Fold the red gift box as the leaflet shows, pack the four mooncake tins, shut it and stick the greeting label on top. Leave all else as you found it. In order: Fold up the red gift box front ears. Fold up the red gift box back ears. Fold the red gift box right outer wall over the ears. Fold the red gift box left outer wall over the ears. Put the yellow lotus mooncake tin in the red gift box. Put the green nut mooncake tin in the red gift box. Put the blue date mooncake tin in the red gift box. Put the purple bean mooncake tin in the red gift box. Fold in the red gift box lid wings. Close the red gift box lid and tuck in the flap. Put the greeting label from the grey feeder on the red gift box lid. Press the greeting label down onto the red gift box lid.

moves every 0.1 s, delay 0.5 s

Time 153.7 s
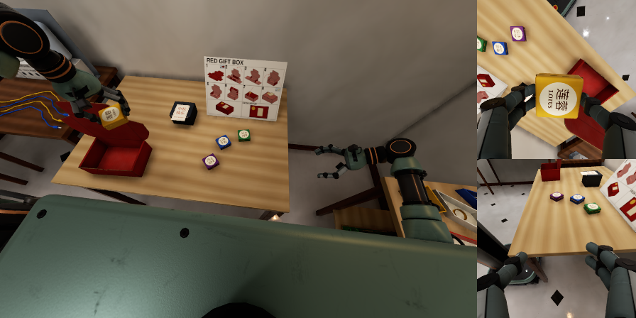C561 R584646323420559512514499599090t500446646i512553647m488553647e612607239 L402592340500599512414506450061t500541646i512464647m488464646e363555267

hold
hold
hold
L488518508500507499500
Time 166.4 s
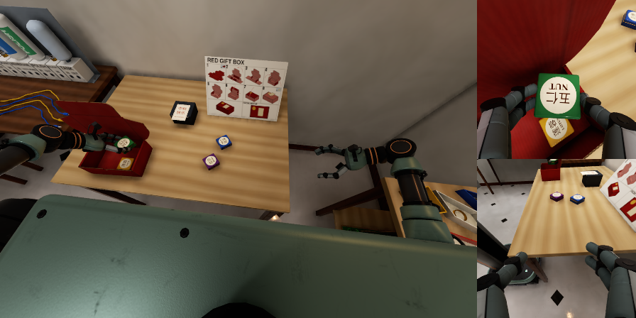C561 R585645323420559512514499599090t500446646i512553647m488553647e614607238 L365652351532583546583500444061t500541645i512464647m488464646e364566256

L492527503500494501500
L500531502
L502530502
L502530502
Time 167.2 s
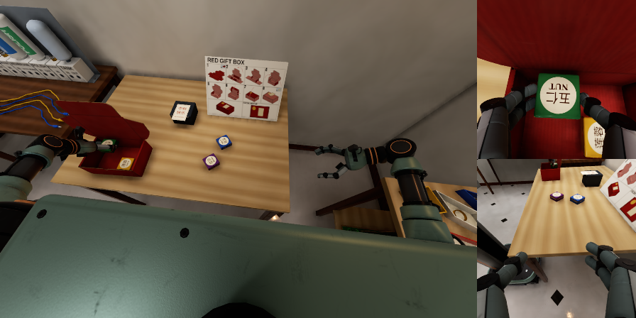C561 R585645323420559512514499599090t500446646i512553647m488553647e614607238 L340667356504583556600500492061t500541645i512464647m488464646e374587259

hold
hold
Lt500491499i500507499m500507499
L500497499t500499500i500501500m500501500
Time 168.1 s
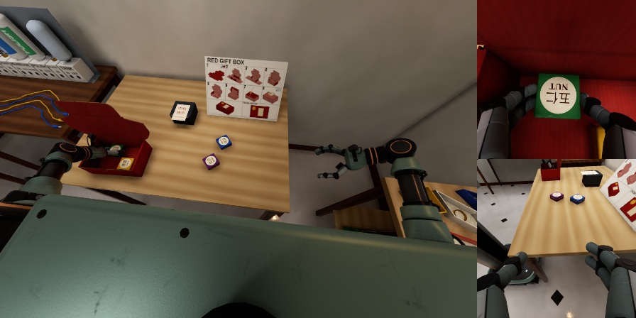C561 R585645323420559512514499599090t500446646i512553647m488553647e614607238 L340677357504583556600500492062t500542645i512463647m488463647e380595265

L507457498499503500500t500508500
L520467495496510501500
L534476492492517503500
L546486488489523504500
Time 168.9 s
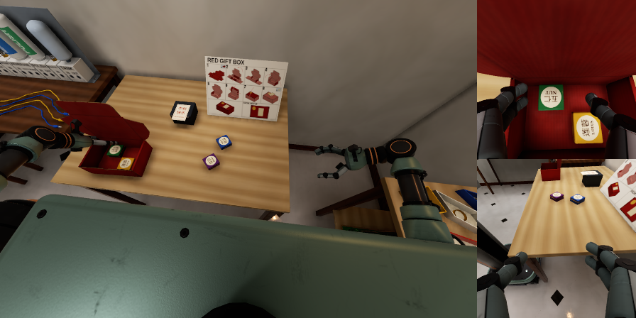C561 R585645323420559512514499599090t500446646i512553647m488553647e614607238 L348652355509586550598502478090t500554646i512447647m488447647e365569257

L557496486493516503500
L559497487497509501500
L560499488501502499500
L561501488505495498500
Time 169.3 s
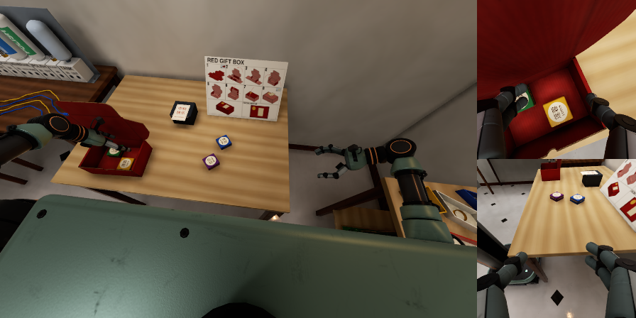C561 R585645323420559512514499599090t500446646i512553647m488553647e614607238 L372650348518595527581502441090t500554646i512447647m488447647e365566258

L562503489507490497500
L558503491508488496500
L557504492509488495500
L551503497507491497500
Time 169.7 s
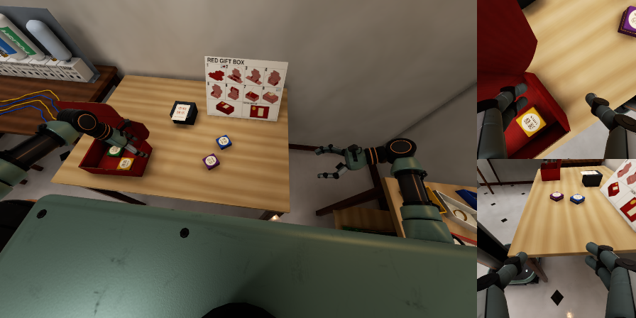C561 R585645323420559512514499599090t500446646i512553647m488553647e614607238 L397649343518596520571501429090t500554646i512447647m488447647e367574256

L545503503504495499500
L542503508502499499500
L541505512500503500500
L542505517499506501500
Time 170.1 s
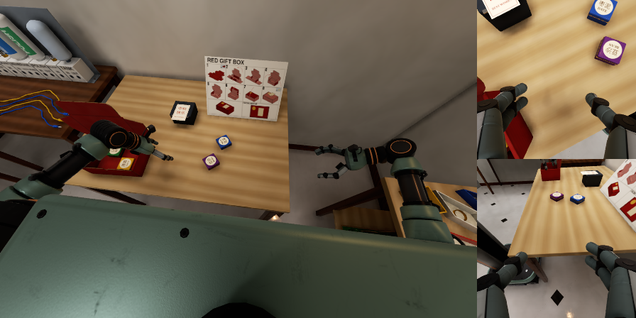C561 R585645323420559512514499599090t500446646i512553647m488553647e614607238 L422651340519592534581505442090t500554646i512447647m488447647e375592249

L543506524497510503500
L545507531494515504500
L548507537492518505500
L549507540492520505500
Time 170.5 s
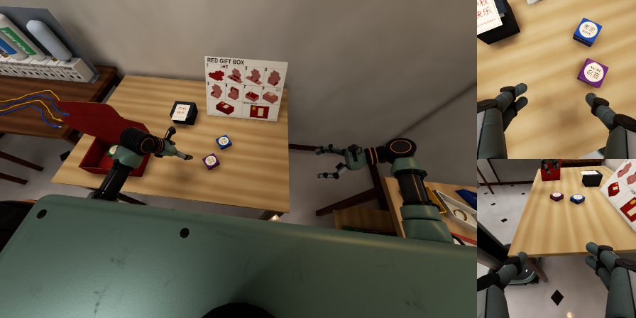C561 R585645323420559512514499599090t500446646i512553647m488553647e613607239 L439652342519591538584506445090t500554646i512447647m488447647e396613247

L547506538493520505500
L545505537493520505500
L534504528494515504500
L518502514497508502500
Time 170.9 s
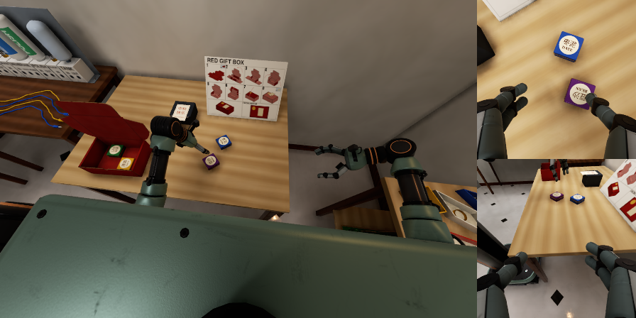C561 R585645323420559512514499599090t500446646i512553647m488553647e613607238 L460656356520594526570505429090t500554646i512447647m488447647e438625266

hold
hold
hold
hold
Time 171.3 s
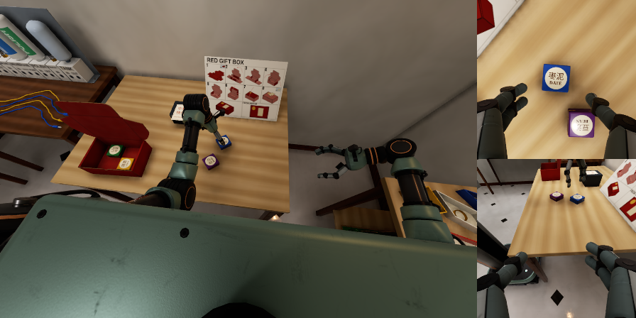C561 R584646322420559512514499599090t500446646i512553647m488553647e613607238 L479658370518598510547500412090t500554646i512447647m488447647e456615287

hold
L499500501
hold
hold
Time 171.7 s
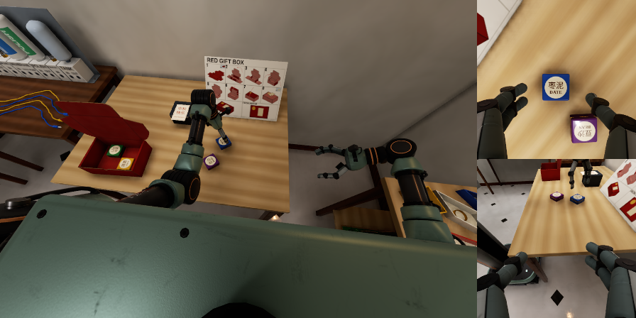C561 R585645322420559512514499599090t500446646i512553647m488553647e613607238 L480659371518598510546500411090t500554646i512447647m488447647e457615288

hold
L499513499500499500500t500494500i500504500m500505500
L499526500
L498532500500499500500i500504500m500505500
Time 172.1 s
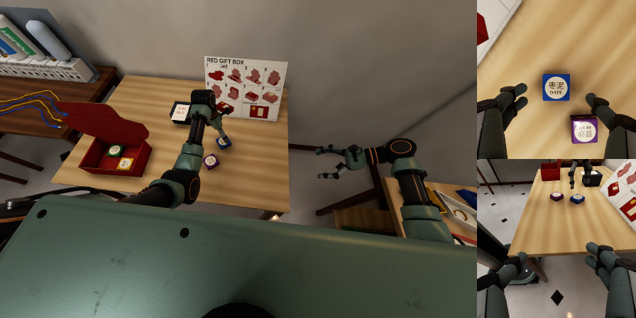C561 R584646322420559512514499599090t500446646i512553647m488553647e613607238 L480659372518598510546500411090t500554646i512447647m488447647e456615288

L498529500i500504500m500505500
L499527500501499499500i500504500m500505500
L499523499t500499500i500505500m500505500
L499513499t500497500i500505500m500505500
L499504499500500500500t500497500i500505500m500505500
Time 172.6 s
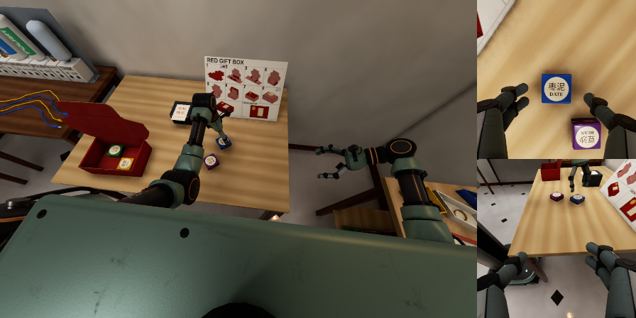C561 R584645322420559512514499599090t500446646i512553647m488553647e613607238 L480666372518598510547500412082t500549646i512450647m488451647e456615288

Lt500497500i500505500m500505500
Lt500497500i500505500m500505500
Lt500496500i500505500m500505500
Lt500495500i500505500m500505500
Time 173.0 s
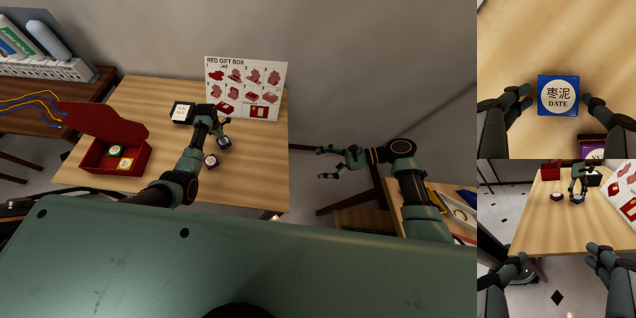C561 R585645322420559512514499599090t500446646i512553647m488553647e613607238 L480677372519598510548500412075t500548646i512455647m488456647e455615287

Lt500500499i500505500m500501500
Lt500498500i500502500m500502500
Lt500491499i500506499m500506499
Lt500484498i500509498m500511498
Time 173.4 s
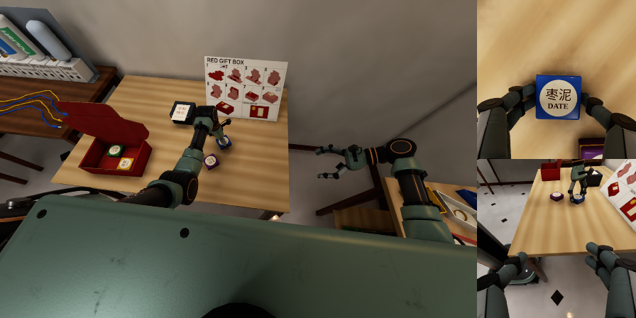C561 R585645322420559512514499599090t500446646i512553647m488553647e613607238 L480678372518598510548500412063t500543646i512463647m488463647e455615288

Lt500483498i500511498m500512498
Lt500482498i500513498m500513498
hold
hold
L499498499m500514498
hold
L499498499
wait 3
L499480499
L499461498
L495456496500499500500
L488461491499497500500
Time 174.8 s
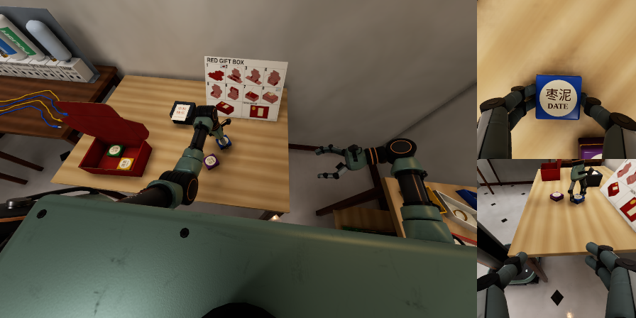C561 R585645322420559512514499599090t500446646i512553647m488553647e613607238 L480678372518598510548500412061t500542645i512464647m488464646e455615287

L474471483498494499500
L461480476497492498500
L452487471496490498500
L448489468495489498500
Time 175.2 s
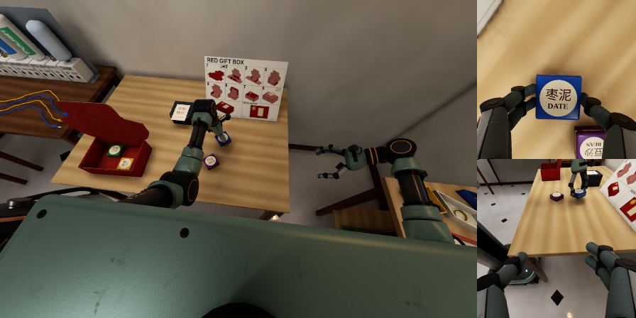C561 R584645322420559512514499599090t500446646i512553647m488553647e613607238 L479665371518598511548500412061t500542645i512464647m488464646e455616287

L448491467496489499500
L448491467496489499500
L448491468496488499500
L447492473497488499500
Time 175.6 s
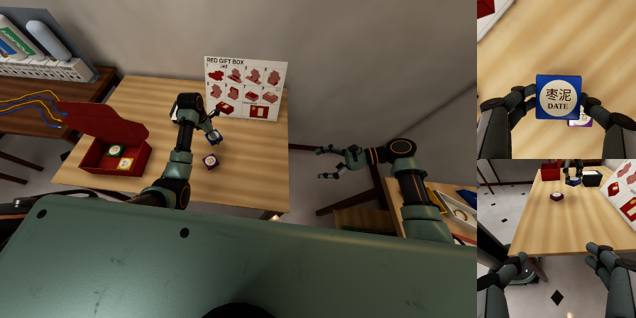C561 R584645322420559512514499599090t500446646i512553647m488553647e613607238 L464656362519598509558496419061t500542645i512464647m488464646e444620281

L443494481498488500500
L442495490498488500500
L439497495498487500500
L438497497499487501500
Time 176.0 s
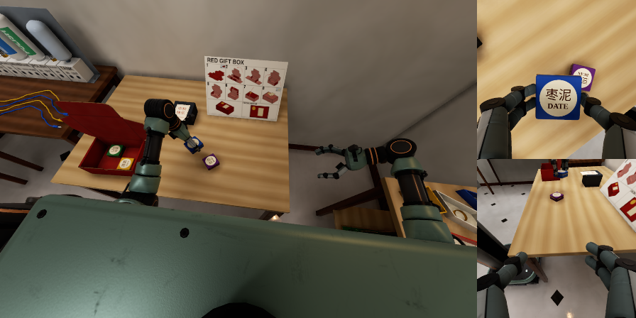C561 R585645322420559512514499599090t500446646i512553647m488553647e613607238 L443652349519598507571491430061t500542645i512464647m488464646e418620270

L438497498500488501500
L438497497500488501500
L439498497500488502500
L438498496501488503500
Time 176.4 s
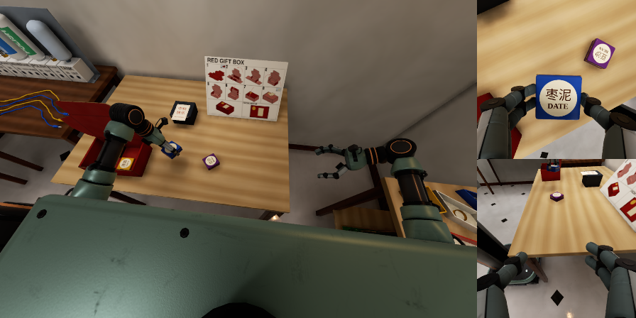C561 R585645323420559512514499599090t500446646i512553647m488553647e614607238 L418651344518598507582489444061t500542645i512464647m488464646e389605263

L440499495502489503500
L439500494503489503500
L441501494503489503500
L440501494503489503500
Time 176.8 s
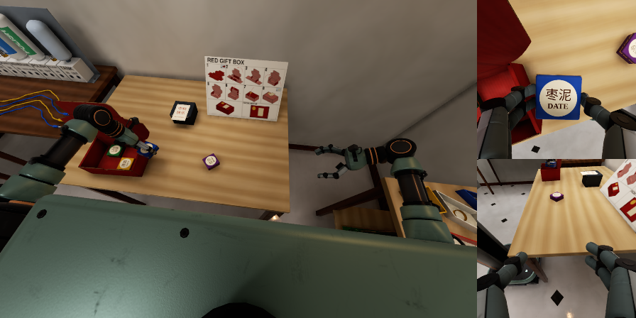C561 R585645323420559512514499599090t500446646i512553647m488553647e614607238 L395650343515598510590490458061t500542645i512464647m488464646e375589260

L443502494503490503500
L445503494503491503500
L457509494503492503500
L471516495502495502500
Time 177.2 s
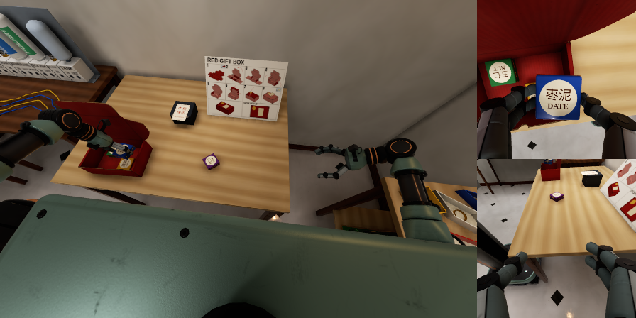C561 R585645323420559512514499599090t500446646i512553647m488553647e614607238 L368651342509598515596495474061t500542645i512464647m488464646e365568258

L487524497
L498529499500499501500
L502530500
L501530499
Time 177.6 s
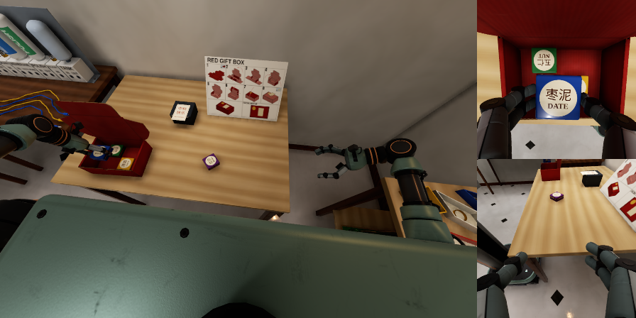C561 R585645323420559512514499599090t500446646i512553647m488553647e614607238 L342653340503598520599499490061t500542645i512464647m488464646e365566258

L501530499
L501528499
L501518499
hold
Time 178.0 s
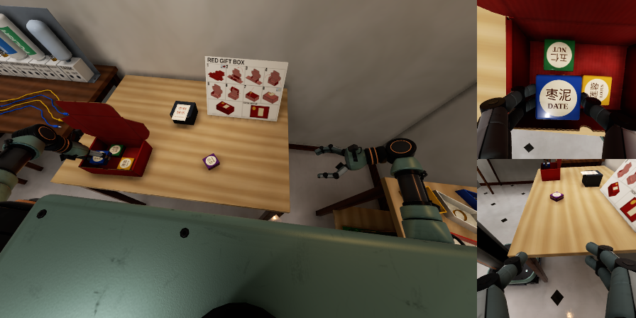C561 R585645323420559512514499599090t500446646i512553647m488553647e614607238 L339665339502598521600500492061t500542645i512464647m488464646e371582260

hold
hold
hold
hold
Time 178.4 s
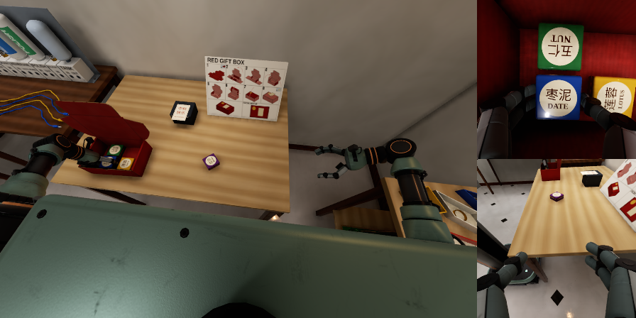C561 R585645323420559512514499599090t500446646i512553647m488553647e614607238 L339677339502598521600500492061t500542645i512464647m488464646e376590263

L501498500
L502498499
L502498499
hold
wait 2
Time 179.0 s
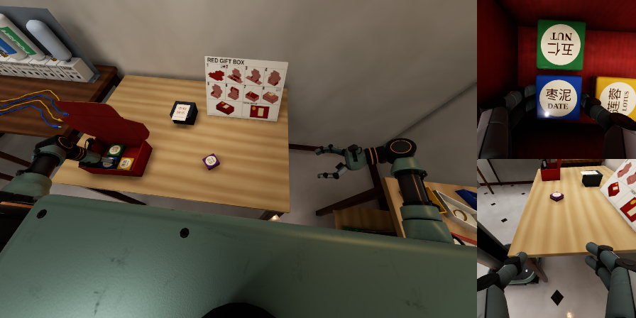C561 R585645323420559512514499599090t500446646i512553647m488553647e614607238 L339677339501598521600501492061t500542645i512464647m488464646e377591264

Lt500491499i500507499m500507499
L501497499t500501500i500501500m500501500
L501494499t500501500i500498500m500499500
L500488499t500502500i500497500m500497500
L500474499t500503500i500496500m500496500
L500462499t500507500i500491500m500489500
L501456498500501500500t500512500i500486500m500485500
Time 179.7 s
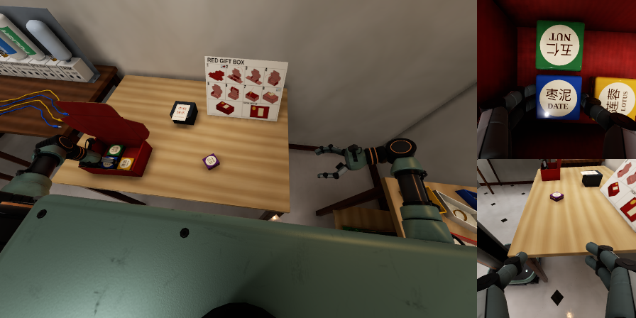C561 R585645323420559512514499599090t500446646i512553647m488553647e614607238 L339677339501598521600501492061t500542645i512464647m488464647e377591263

L503458498500502499500t500508500
L509466499500508499500
L516477500500515500500
L524488500500523500500
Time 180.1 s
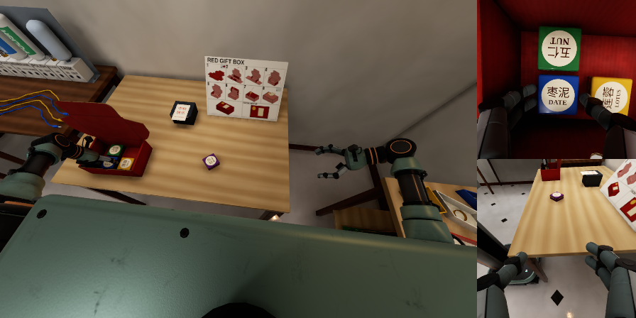C561 R585645323420559512514499599090t500446646i512553647m488553647e614607238 L339669340501598521600501492068t500546645i512460647m488460647e371583260

L529494500500529500500
L531498500500531500500
L531499499500531501500
L532499499500531501500
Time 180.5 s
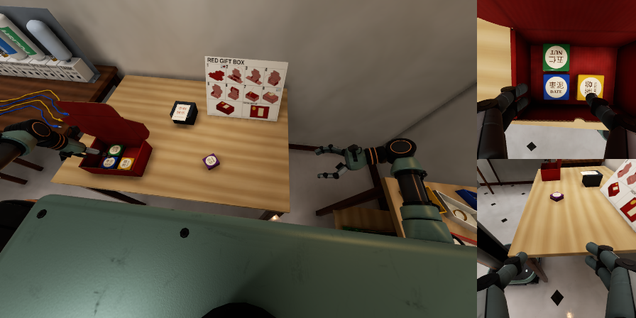C561 R585645323420559512514499599090t500446646i512553647m488553647e614607238 L342654340503598521599501484090t500555646i512447647m488447647e364565258

L531498500500531501500
L532498500500532500500
L532499500501532500500
L532499500503531501500
